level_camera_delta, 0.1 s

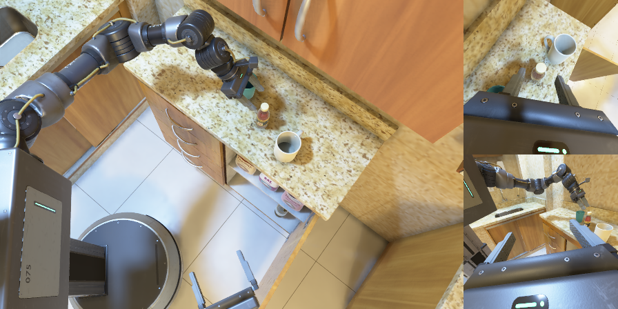R -35 921 37, -40 8 91, 91 -10 40, 110. L 74 1038 538, 60 76 -24, -37 0 -93, 60. Camera 1999, 0 95 32, 100 0 0

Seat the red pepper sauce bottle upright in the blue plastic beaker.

R501500500 L523527490
